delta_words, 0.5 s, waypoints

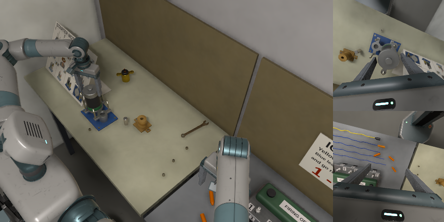R 173 885 406, 0 100 0, -72 0 69, 128. L -367 1035 1015, 0 100 0, -95 0 32, 89. Base. Camera 1202, 0 76 65, 100 -1 0

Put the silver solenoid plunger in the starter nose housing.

R right 0 tipaway 0 L right 10 up 58 near 4 tipaway 1 ccw 4 B500500500
